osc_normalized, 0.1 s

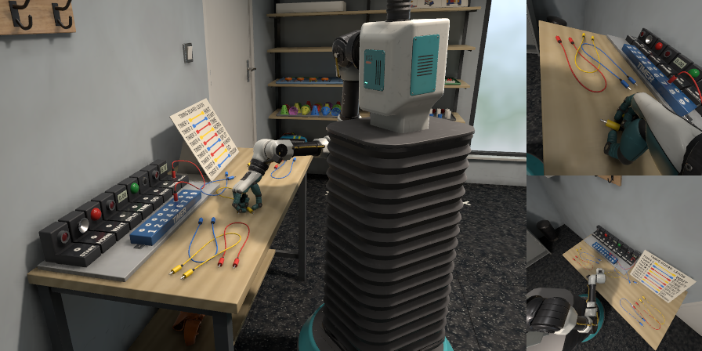R 380 -226 718, -1 24 -97, 100 7 1, 11, tips 17 29 106, 18 65 107, 6 43 74, -10 40 66, -21 39 60. Base. Camera 878 947 1307, -40 -85 -34, -90 44 -3

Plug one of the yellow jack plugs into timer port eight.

[0.000, 0.000, 0.000, 0.000, 0.000, 0.000, 0.77, 0.000, 0.000, 0.000, 0.000, 0.000, 0.000, 0.000, 0.000, 0.000, 0.000, 0.000, 0.000, 0.000, 0.000, 0.000, 0.000, 0.000, 0.000]
